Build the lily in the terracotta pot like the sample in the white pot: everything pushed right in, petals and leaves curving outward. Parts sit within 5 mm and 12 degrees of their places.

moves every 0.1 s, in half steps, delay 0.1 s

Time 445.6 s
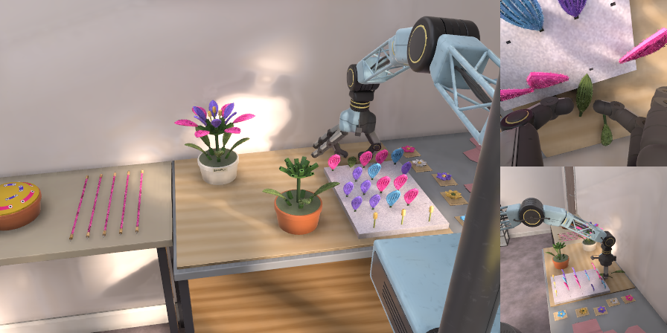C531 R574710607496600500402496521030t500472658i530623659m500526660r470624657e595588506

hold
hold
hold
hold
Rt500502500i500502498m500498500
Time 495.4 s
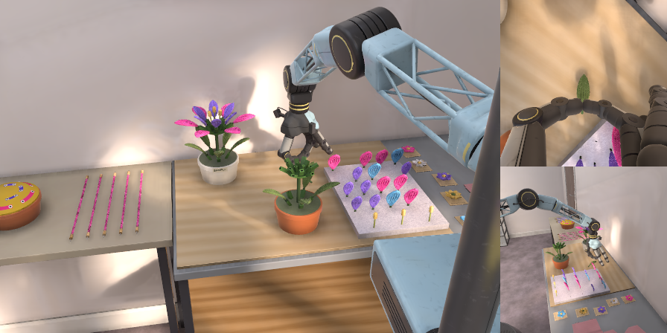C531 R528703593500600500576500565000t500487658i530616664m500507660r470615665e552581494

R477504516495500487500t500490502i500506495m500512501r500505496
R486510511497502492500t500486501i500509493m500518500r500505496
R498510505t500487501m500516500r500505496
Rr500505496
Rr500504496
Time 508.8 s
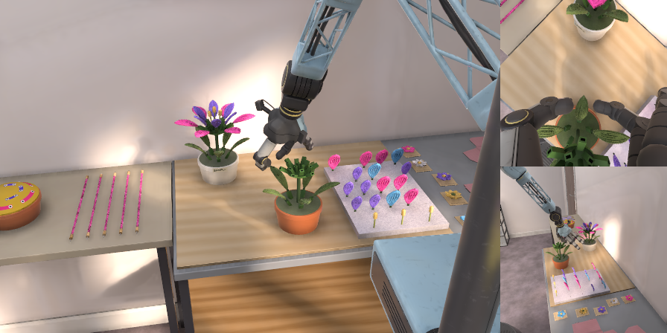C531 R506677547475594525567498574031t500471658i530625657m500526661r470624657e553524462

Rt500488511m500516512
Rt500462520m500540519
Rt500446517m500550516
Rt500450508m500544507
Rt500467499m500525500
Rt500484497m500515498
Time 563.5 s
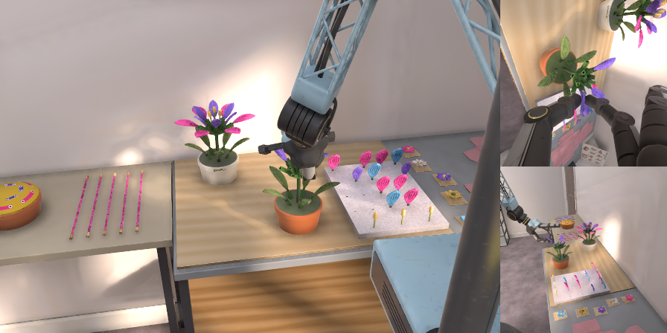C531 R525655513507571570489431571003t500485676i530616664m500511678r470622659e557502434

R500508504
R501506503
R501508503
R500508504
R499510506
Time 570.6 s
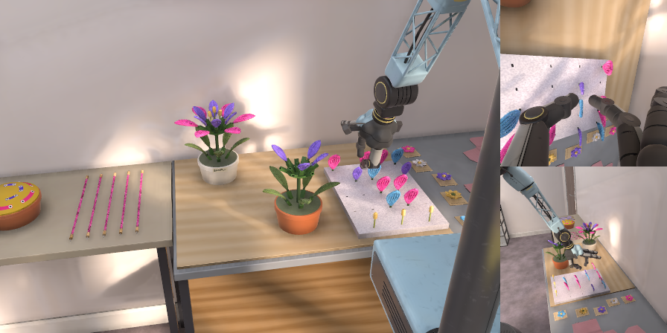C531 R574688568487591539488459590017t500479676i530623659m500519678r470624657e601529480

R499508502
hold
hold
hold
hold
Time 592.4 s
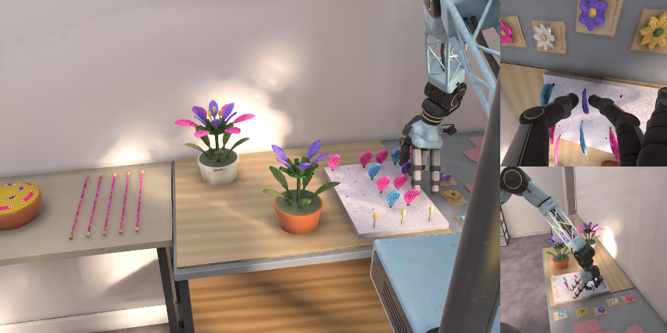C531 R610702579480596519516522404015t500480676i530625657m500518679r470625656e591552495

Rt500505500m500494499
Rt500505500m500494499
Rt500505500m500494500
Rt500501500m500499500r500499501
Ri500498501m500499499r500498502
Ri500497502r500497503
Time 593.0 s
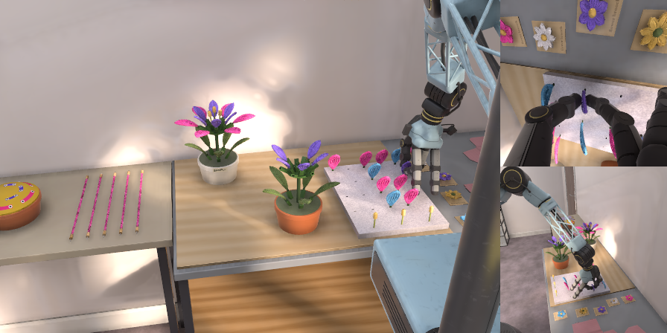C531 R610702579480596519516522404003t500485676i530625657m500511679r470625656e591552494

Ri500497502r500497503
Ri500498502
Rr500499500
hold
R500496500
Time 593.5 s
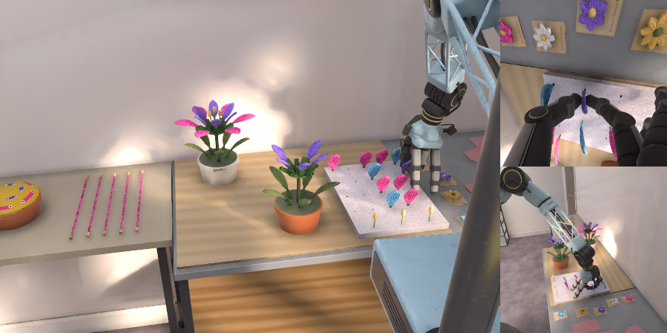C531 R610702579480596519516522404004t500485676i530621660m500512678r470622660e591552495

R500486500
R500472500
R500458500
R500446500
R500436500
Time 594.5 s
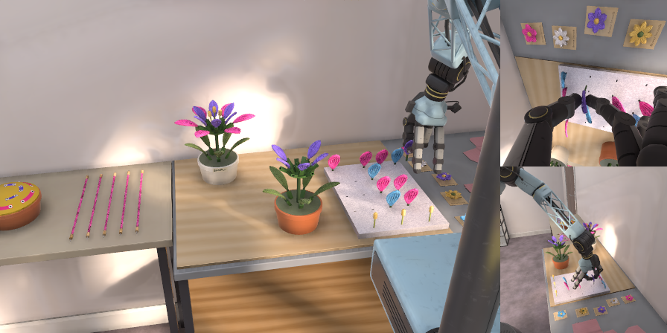C531 R610683579480596519516522404004t500485676i530620660m500512678r470617664e589540488

hold
R496482498499492497500
R490462498498480495500
R477446497497460488500
R464446493494444484500
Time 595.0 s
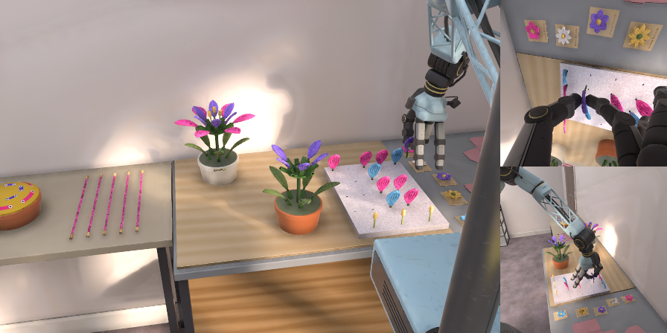C531 R609680579480597517522521405004t500485676i530620660m500512678r470617664e587538487

R450444489492432483500
R441446485490426483500
R433450483489424486500
R427454483488426488500
R423458481486426492500
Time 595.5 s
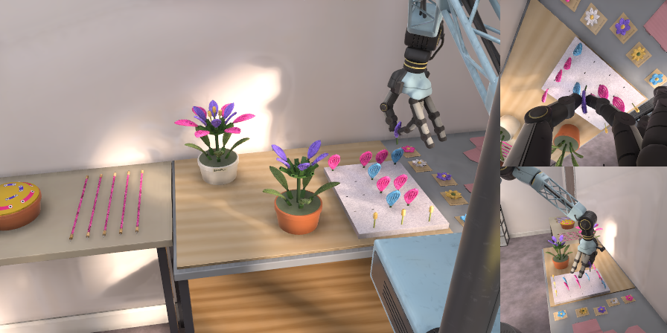C531 R597666575489599501575509434004t500485676i530620660m500512678r470617664e578534482

R419462480485426495500
R418468479482426496500
R415470480480426500500
R414472477479428502500
R414474477478430506500
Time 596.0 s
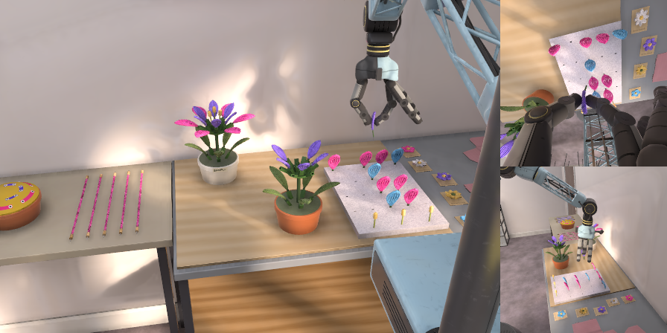C531 R576656570500599484600499495004t500485676i530620660m500512678r470617664e571533479

R412478476477430507500
R412480476476430509500
R415484475475430513500
R415484475471430516500
R417488476470432517500
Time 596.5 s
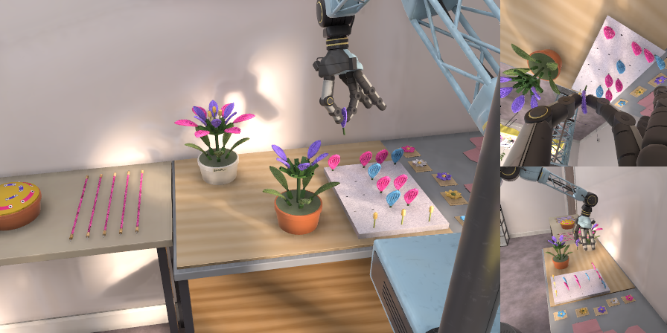C531 R554650563510594468582511556004t500485676i530620660m500512678r470617664e564539481

R415492473470434519500
R418496472469434521500
R422498474467434525500
R429506473464436528500
R437512470464440528500
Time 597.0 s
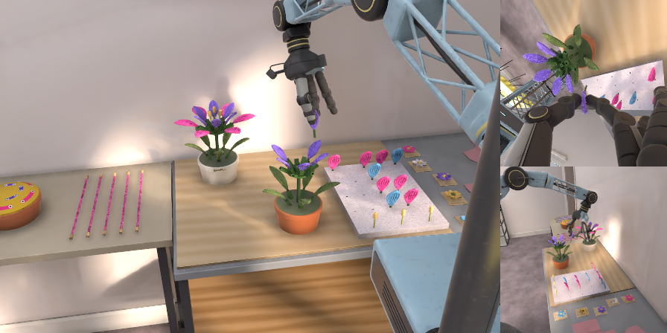C531 R532647556519586452532541586004t500485676i530620660m500512678r470617664e558553486

R450522469469450526500
R465528471476464520500
R482530477484482511500
R493528482494494504500
R499516488
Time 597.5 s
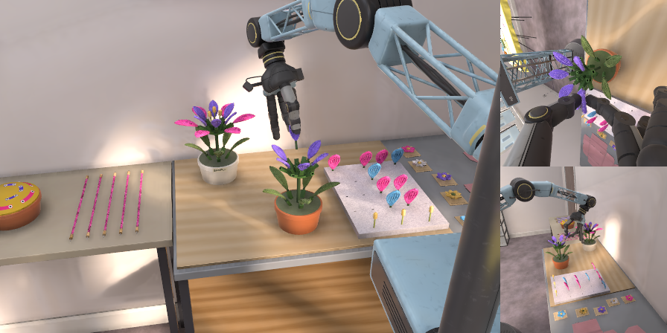C531 R521653548525577441489563577004t500485676i530620660m500512678r470617664e553567490

hold
hold
hold
hold
hold
R501504498
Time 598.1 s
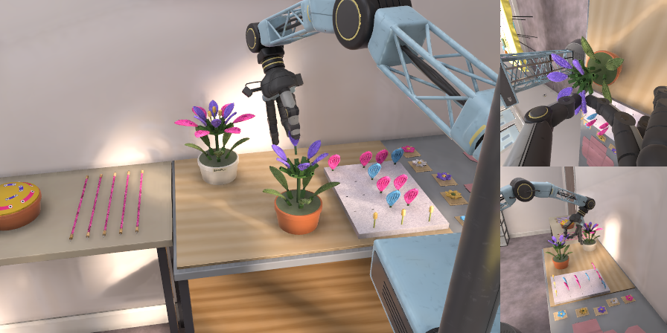C531 R521655547525577441488563577004t500485676i530620660m500512678r470617664e553566490

R500508496
R500508496
R502506496
R502506496
R502508496
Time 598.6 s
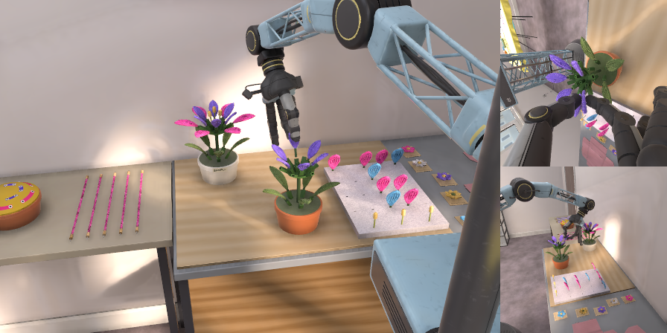C531 R521656546525577441488563577004t500485676i530620660m500512678r470617664e553566490

R500510496
R501510494
hold
hold
hold
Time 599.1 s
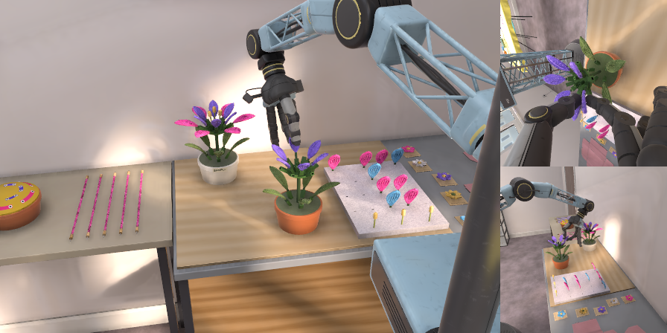C531 R521658545525577441488563577004t500485676i530620660m500512678r470617664e553566489

hold
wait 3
R502506496
R501514492
R501516492
R501512494
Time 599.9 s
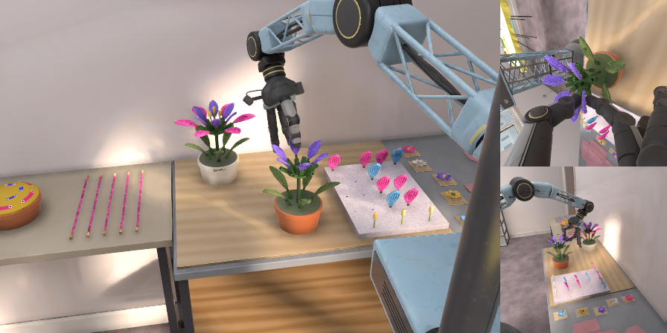C531 R521660544525577441488563577004t500485676i530620660m500512678r470617664e553565489

hold
hold
hold
Rm500499500r500503498
Rm500499500r500501500
Rt500499500m500501500
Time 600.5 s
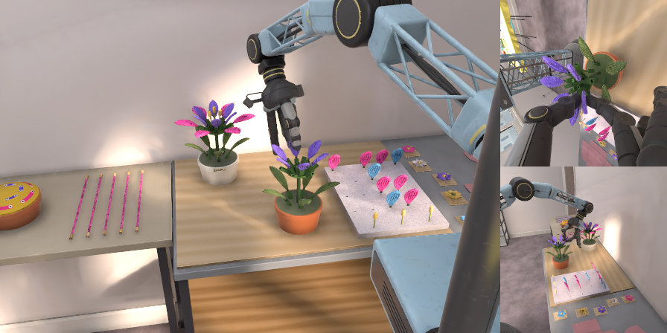C531 R521661544525577441488563577003t500485676i530620660m500512678r470617664e553565489

hold
Rt500498500m500502500
Rt500498500m500502500
Rt500495500m500506500
Ri500502498r500505496
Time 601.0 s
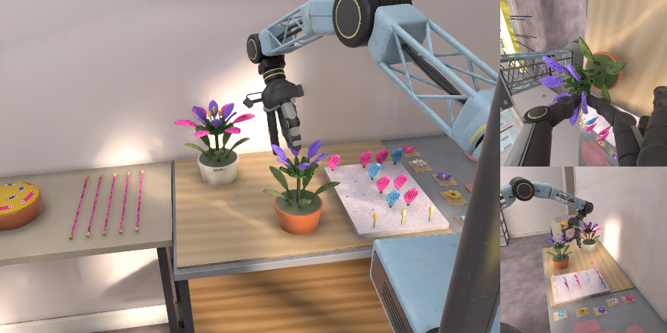C531 R521661544525577441488563577006t500484676i530620660m500513678r470616664e553565489

Ri500503497r500506494
Ri500504497r500506495
Rm500501500r500505496
hold
R499498502r500504496
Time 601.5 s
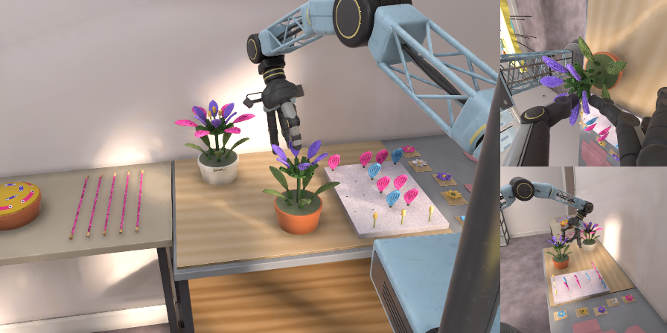C531 R521661544525577441488563577016t500479676i530625657m500518678r470621661e553565489

R498496505
R495490511r500504497
R495484517r500505496
R492478523r500504496
R491478525r500501499
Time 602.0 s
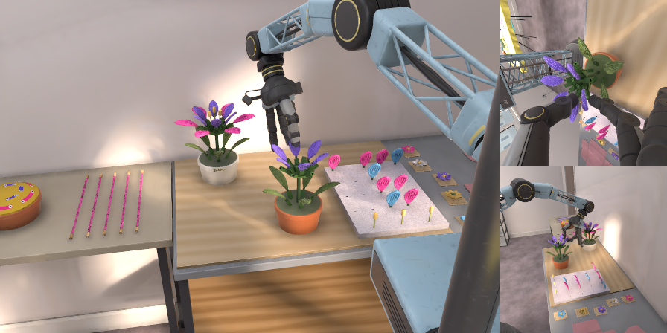C531 R520659546525577441488563577016t500479676i530625657m500519678r470624658e552567490

R493482521
R494488513r500503498
R498494505
Rr500501498
hold
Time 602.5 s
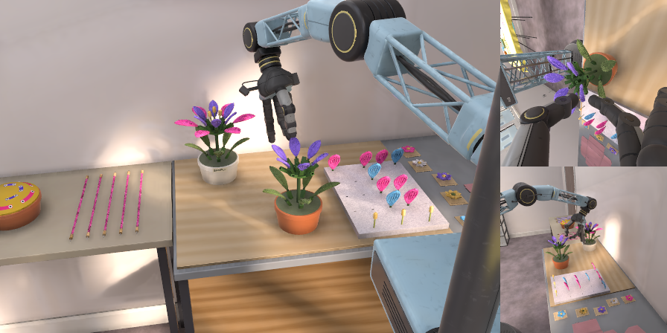C531 R518655550525577441488563577016t500479676i530625657m500519678r470624657e551573491

hold
R503488512508502501500r500501500
R508480527520504500500r500500501
R528480536536502492500r500500501
R549490537549500484500r500499501
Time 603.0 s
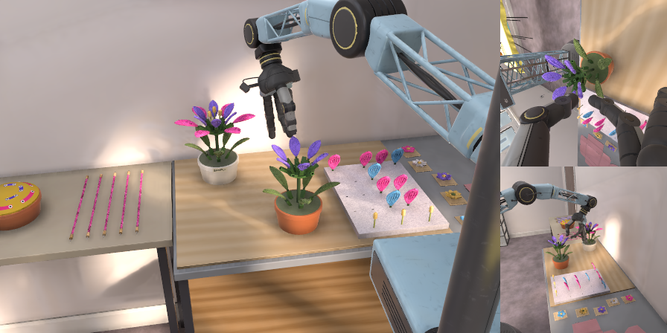C531 R519653553524580445489558581016t500479676i530625657m500519678r470626656e552570491

R571498538555498480500
R590506538555494479500
R602516536555490480500
R605522534553488484500
R609526531548484491500
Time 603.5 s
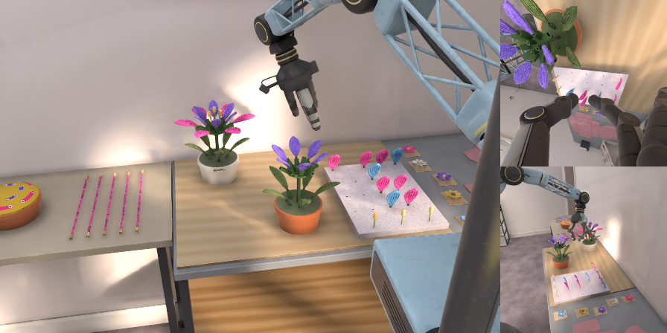C531 R538655564539591485493519598016t500479676i530625657m500519678r470624658e551543478

R613532532544484495500
R613538532539484502500
R611544532536484507500
R610550533534484513500
R607556534529486519500
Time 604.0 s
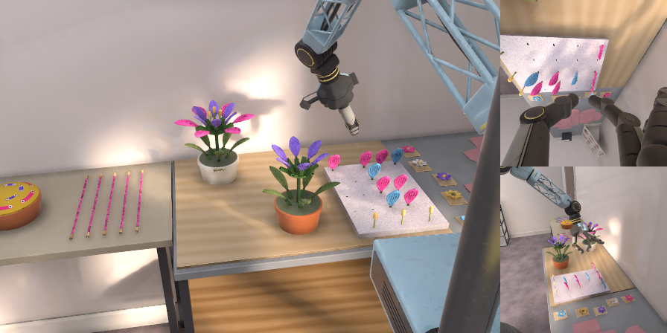C531 R566664574540589524481482597017t500479676i530625657m500519678r470624658e555530469

R600568536524488526500
R593576537519490530500e574520546
R572574534516494529500e581530554
R551566533509500524500
R528552526505502518500
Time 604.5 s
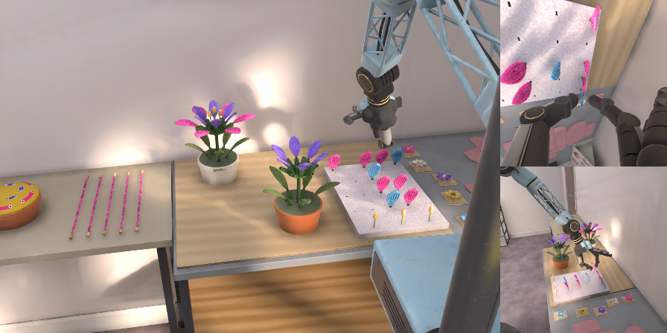C531 R589681584518588544479460589017t500479676i530625657m500519678r470624658e571533478

R516538518501504512500
R503518508
R501506503
hold
hold
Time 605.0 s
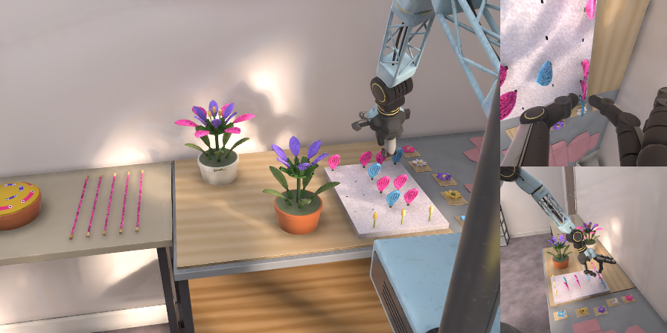C531 R593689588511589545485457589017t500479676i530625657m500519678r470624658e581538485

hold
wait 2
R500508504
R502518510
R503530517
R504536519
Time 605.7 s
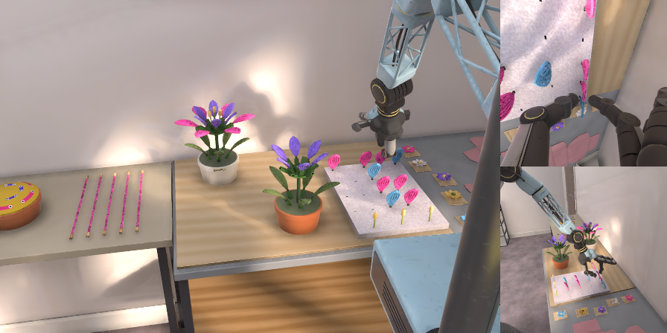C531 R593691589511589545485457589017t500479676i530625657m500519678r470624658e581539486

R506538520
R504536519
R504526515
R502518510
hold
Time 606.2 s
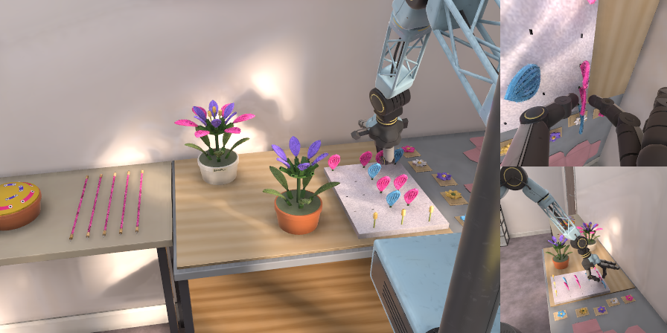C531 R594700594511589545485457589017t500479676i530625657m500519678r470624658e582548491

hold
hold
Rt500505500m500496500
R500500500t500506500m500495500
Rm500495500
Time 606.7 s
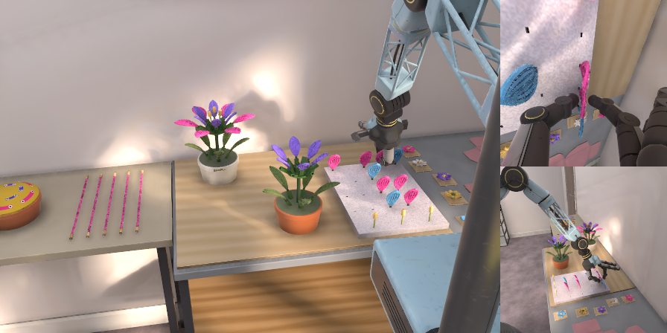C531 R594701595511589545485457589014t500480676i530625657m500517678r470624658e582549492

Rt500506500m500495500
Rt500506500m500495500
Rt500506500m500495500
Rt500501499m500498499r500500499
Ri500499501r500499500
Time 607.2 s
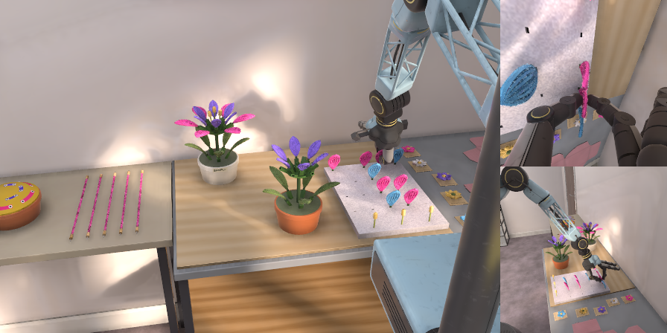C531 R594700595511589545485457589003t500487677i530625657m500513679r470624658e582549492

Ri500498501
Ri500498502r500502498
hold
Ri500498502r500504496
Ri500499501
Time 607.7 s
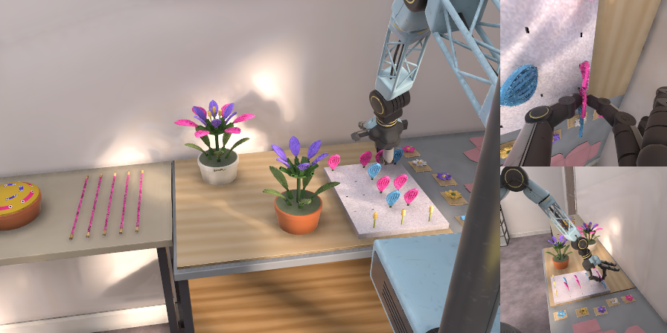C531 R594701595511589545485457589003t500486676i530623659m500513678r470618663e582549492

R500498500
R500492500
R500480500
R500464500
R500450500
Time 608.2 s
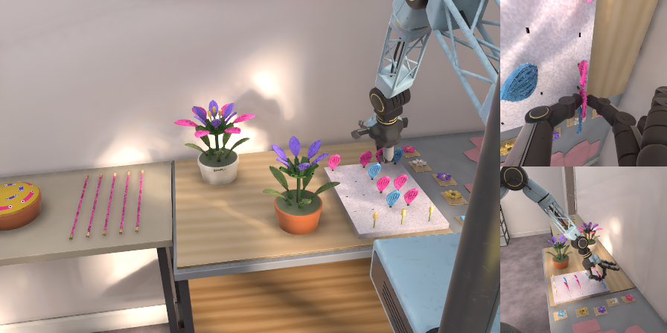C531 R594698595511589545485457589003t500486676i530622659m500513678r470617664e582548491

R500440500499500502500
R502434501
R502444501
R500460500
R498482499
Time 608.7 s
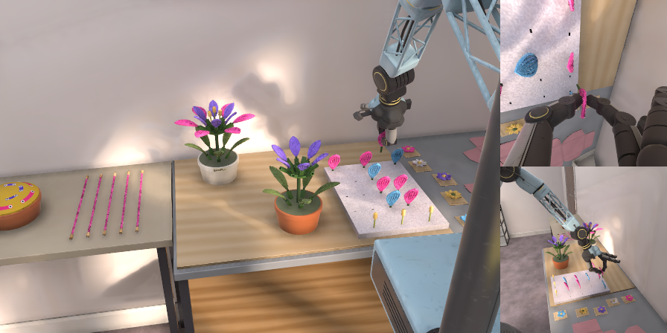C531 R595683595511589545485457589003t500486676i530622659m500513678r470617664e586538486

R500494500
hold
hold
R497478497505494498500
R496454489512488497500
R489428475521474496500
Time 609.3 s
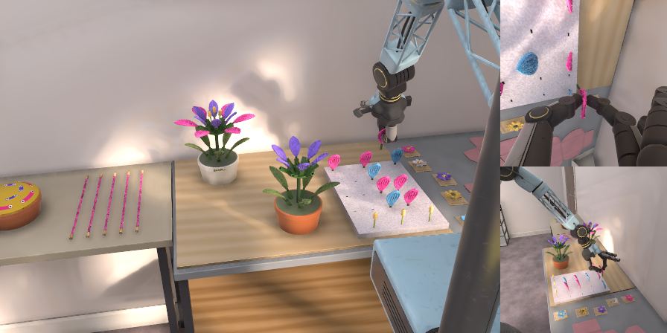C531 R594681595511588546483456588003t500486676i530622659m500513678r470617664e586535484

R485416460529462498500
R479414445535454500500
R474420430535450505500
R466434419532446512500
R462446413529444517500e594456461
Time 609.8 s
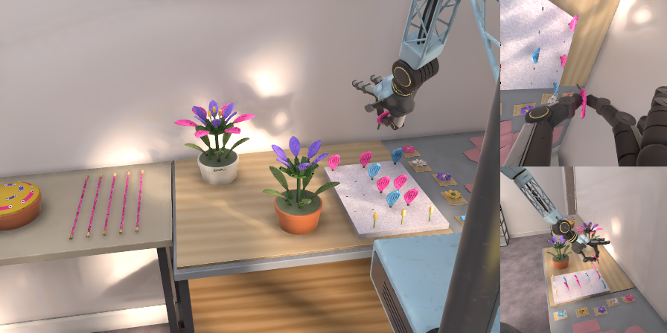C531 R589660584492573568457436564003t500486676i530622659m500513678r470617664e589517469

R457460409526442525500e593478478
R452474406522442529500
R452490406516442533500
R453504409512440536500
R450516415507438538500
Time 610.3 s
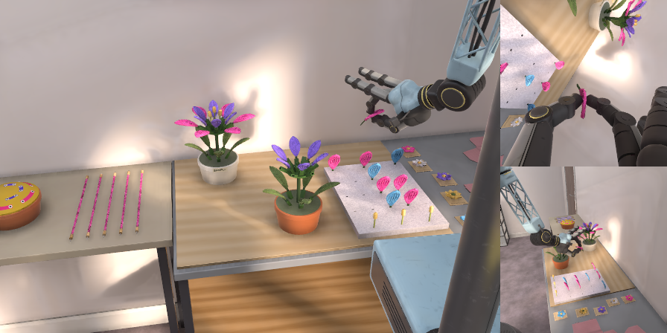C531 R577650560445551567450416523003t500486676i530622659m500513678r470617664e610511464

R448526420502436540500
R448536431500436539500
R449542442499436537500
R449544458496444529500
R452542470496456520500
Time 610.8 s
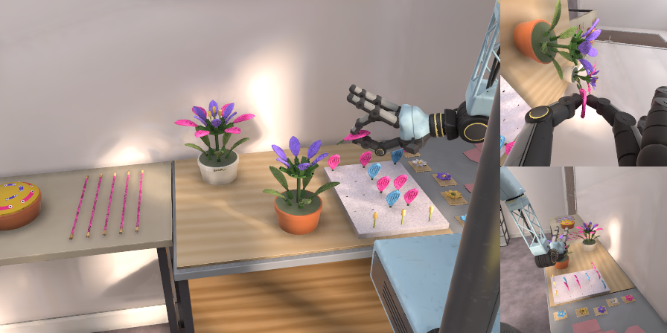C531 R562656539407524527474403498003t500486676i530622659m500513678r470617664e624531480

R458534481498470510500
R469526491499484502500
R484512497
R494504499
hold
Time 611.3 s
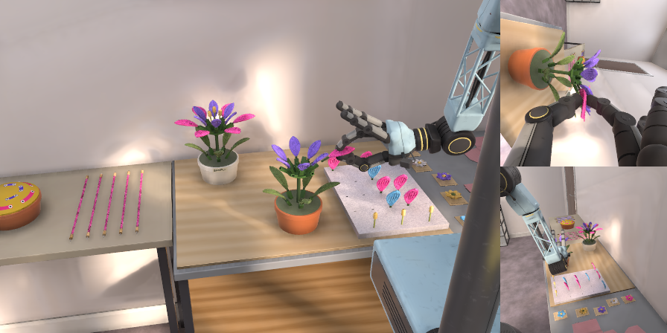C531 R553663534401517503483402495003t500486676i530622659m500512678r470617664e623544490

hold
R500500500
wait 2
R496504498
R494506499
R492506499
R494506499
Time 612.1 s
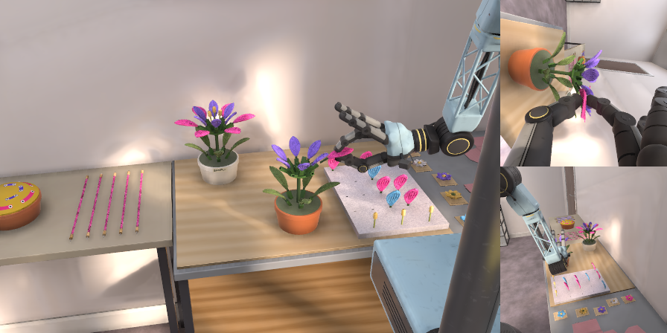C531 R552664534402517504483402495003t500486676i530622659m500512678r470617664e622545490

R494506499
R492504499
R492504499
R492506499
hold
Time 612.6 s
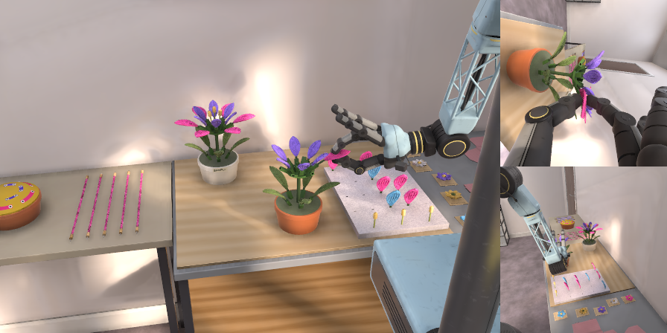C531 R550665534402517504483402495003t500486676i530622659m500512678r470617664e621546491

R498502499
hold
hold
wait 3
R492504499
R486508498
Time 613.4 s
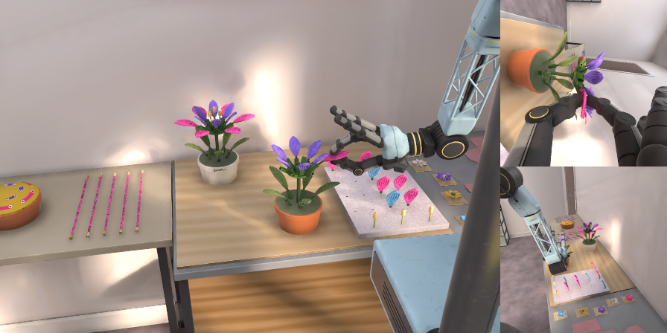C531 R550666534402517504483402495003t500486676i530622659m500512678r470617664e621546491

R484510497
R488508497
hold
hold
hold
